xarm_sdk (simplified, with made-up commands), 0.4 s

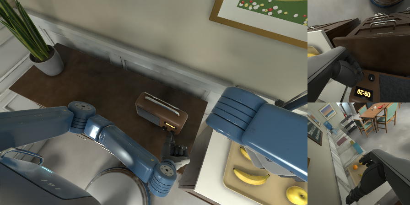R 532 -511 1382, 75 -41 -52, -62 -70 -34, 136, tips 21 -16 175, 30 148 177, 6 149 178, -18 150 173, -40 147 146. L 495 -220 1007, 91 31 -29, 9 52 85, 0, tips 21 -54 174, 23 -78 177, 9 -64 91, -15 -61 81, -31 -59 73. Camera 258 -222 1795, 42 18 -89, 42 -91 1
right.set_servo_cartesian([531.7, -511.3, 1382.4, -147.2, -51.7, -68.4])
right.set_gripper_position(850)
right.move_thumb(21.2, -15.5, 175.3)
right.move_index(29.9, 148.4, 177.0)
right.move_middle(5.6, 149.1, 178.0)
right.move_ring(-17.8, 149.7, 172.7)
right.move_little(-39.9, 147.0, 145.9)
left.set_servo_cartesian([494.9, -219.7, 1007.4, 108.6, 26.5, 117.4])
left.set_gripper_position(0)
left.move_thumb(21.1, -53.8, 174.1)
left.move_index(23.1, -77.6, 177.1)
left.move_middle(9.4, -63.6, 90.6)
left.move_ring(-14.7, -60.9, 80.6)
left.move_little(-31.0, -59.0, 73.5)

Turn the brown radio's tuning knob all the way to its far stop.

right.set_servo_cartesian([531.3, -510.8, 1382.7, -147.1, -51.8, -68.5])
left.set_servo_cartesian([480.9, -216.7, 1015.1, 116.3, 36.4, 123.8])
left.set_gripper_position(178)
left.move_thumb(21.1, -31.8, 177.1)
left.move_index(21.3, -101.7, 178.2)
left.move_middle(8.8, -60.7, 104.3)
left.move_ring(-13.8, -58.4, 89.7)
left.move_little(-29.8, -55.8, 84.4)
